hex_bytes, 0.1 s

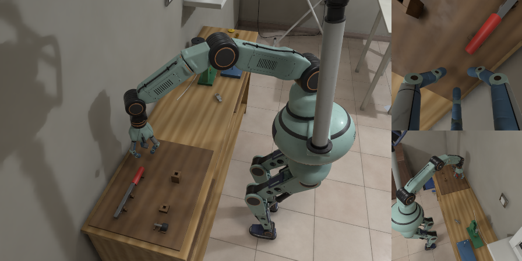R -229 935 849, 0 100 0, -98 0 17, 47, tips 0 -31 147, 27 16 147, -27 16 146. Base. Camera 1018, -1 70 72, 100 2 0

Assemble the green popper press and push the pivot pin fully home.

8C18208338047E587BAB5800800800800800800800800800800800800
